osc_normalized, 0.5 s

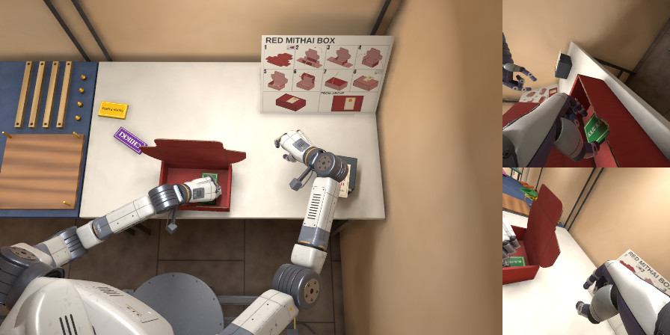R 699 -123 977, 3 29 -96, 40 88 27, 14, tips 15 26 124, 15 67 125, 6 43 74, -10 40 66, -22 39 59. L 512 51 842, 45 22 -87, -44 90 0, 34, tips 15 -13 124, 15 -80 125, 6 -44 71, -10 -40 63, -21 -40 57. Base. Camera 277 -241 2188, 26 14 -96, 48 -88 0

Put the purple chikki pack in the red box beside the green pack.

[0.000, 0.000, 0.000, 0.000, 0.000, 0.000, 0.70, 0.000, 0.000, 0.000, 0.000, 0.000, 0.000, 0.000, 0.000, 0.000, 0.000, 0.000, 0.000, 0.000, 0.000, 0.000, -0.205, 0.361, 0.330, -0.057, 0.033, 0.128, 0.07, 0.000, -0.008, 0.000, 0.000, 0.011, -0.002, 0.000, 0.000, 0.000, 0.000, 0.001, 0.000, 0.000, 0.000, 0.000, 0.000, 0.000, 0.000]
